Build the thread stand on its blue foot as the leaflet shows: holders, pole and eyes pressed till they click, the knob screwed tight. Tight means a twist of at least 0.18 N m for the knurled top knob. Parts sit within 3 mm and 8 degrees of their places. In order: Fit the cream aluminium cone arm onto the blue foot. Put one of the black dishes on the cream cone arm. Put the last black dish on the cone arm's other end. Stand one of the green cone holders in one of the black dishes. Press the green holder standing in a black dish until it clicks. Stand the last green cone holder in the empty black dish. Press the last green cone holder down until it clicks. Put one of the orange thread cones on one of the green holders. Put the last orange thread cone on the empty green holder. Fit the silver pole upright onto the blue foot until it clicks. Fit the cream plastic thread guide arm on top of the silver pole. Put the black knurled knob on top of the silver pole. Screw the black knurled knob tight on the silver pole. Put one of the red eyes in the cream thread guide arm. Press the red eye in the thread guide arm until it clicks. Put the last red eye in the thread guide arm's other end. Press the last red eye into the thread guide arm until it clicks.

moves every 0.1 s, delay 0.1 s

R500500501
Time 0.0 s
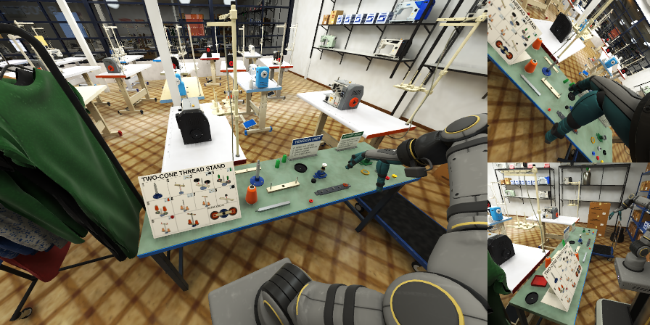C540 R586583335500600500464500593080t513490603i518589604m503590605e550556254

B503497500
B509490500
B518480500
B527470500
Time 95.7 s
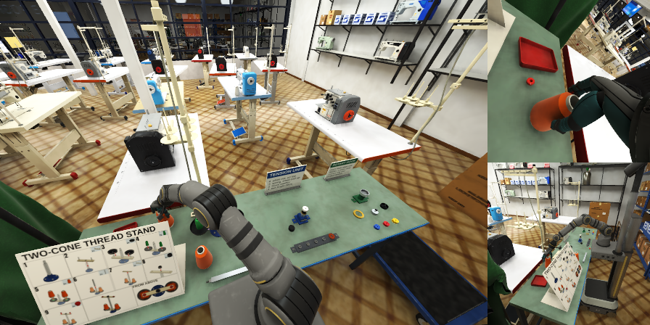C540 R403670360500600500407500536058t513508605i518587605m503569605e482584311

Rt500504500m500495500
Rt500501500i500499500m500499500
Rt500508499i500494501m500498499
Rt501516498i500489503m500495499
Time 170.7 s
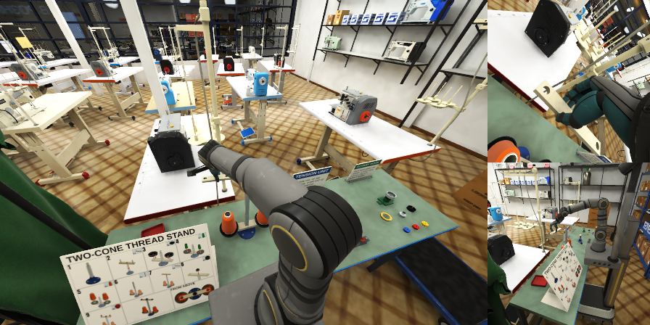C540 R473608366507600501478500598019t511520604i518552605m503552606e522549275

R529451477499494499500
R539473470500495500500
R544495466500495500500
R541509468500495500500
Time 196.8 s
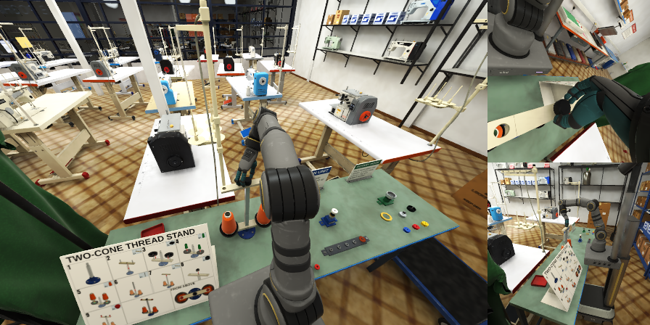C540 R502604352500600500439500421035t513515605i517563605m503564605e518554296

hold
R501499501500502500500t500502500i500499500m500498500
R501499501500505500500t500505500i500496500m500495500
R501499501500509500500t500505500m500495500
R500500500500515500500t500505500i500496500m500495500
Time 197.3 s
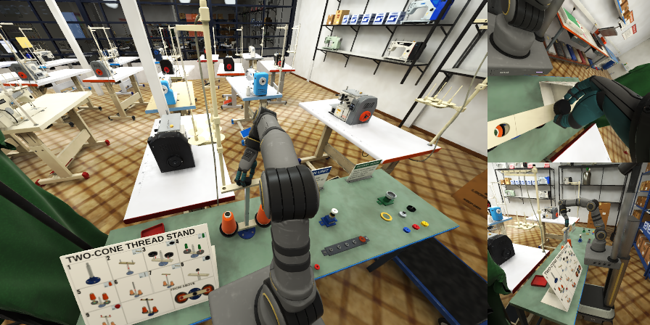C540 R502604352500600500437500422030t513518605i517561605m503561605e518554296

R500500500500532500500t500502500i500496500m500495500
R500500500500550500500t500499500i500496500m500495500
R500500500500565500500i500501500m500494500
R501500500500572500500m500494500
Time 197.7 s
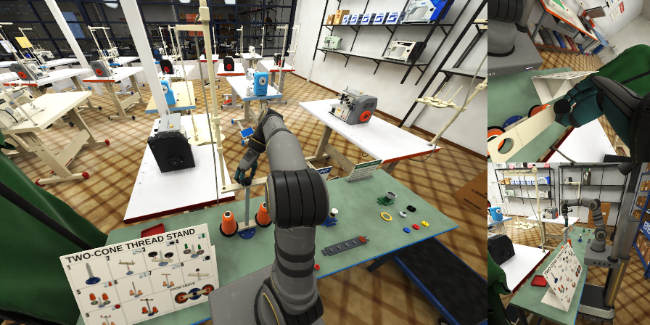C540 R502604352500600501414501449026t512518605i517558605m503555606e522551288

R501500500500575501500t501509498i500497499m500499499
R501499500500576501500t501515497i500492499m500497498
R501499500500576501500t502520495i500489498m500495497
R500499500500576501500t503517496
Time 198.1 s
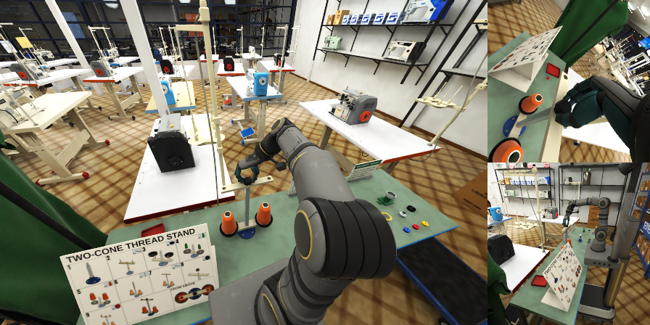C540 R502604352501600500403501526023t511520604i518557605m503556606e531549268

R499499500501576501500t503517496i500489497m500492497
R499499500502576500500
R499499500502576500500t504516496
R499499500502576499500
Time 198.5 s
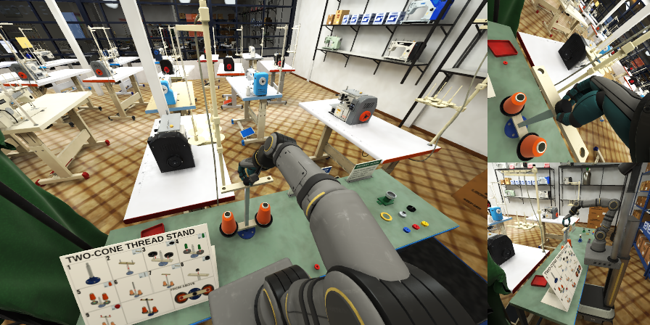C540 R502604351500600499452501588022t511521604i518557605m503556606e529552252

R499499501501576499500e444507488
R500500501501577499500
R500500501501577499500
R500500500501577499500
